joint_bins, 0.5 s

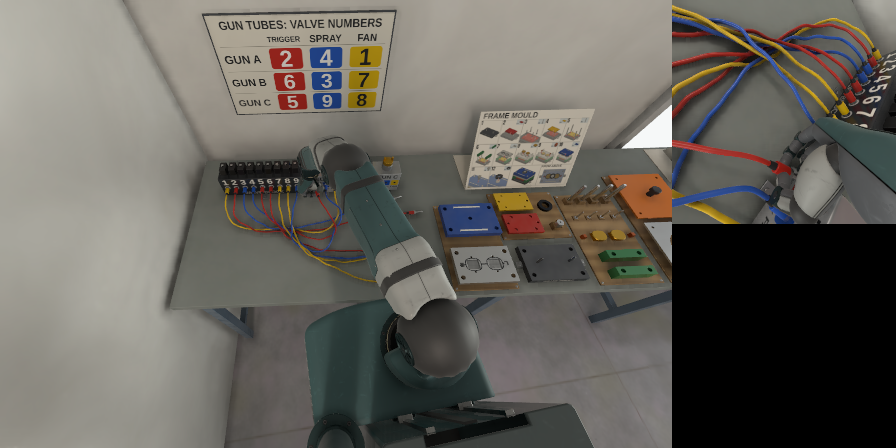R joints -12 82 55 30 -72, 691 111 42, 12 -56 -82, 21 82 -53, 1, tips 15 35 105, 20 57 109, 7 45 63. Torso joints 832. Base. Head -10 59. Camera 5 161 948, 51 -9 -86, -17 -98 0

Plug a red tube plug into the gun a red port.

126 120 146 118 130 0 128 128 128 128 128 128 128 128 128 128 128 128 128 128 128
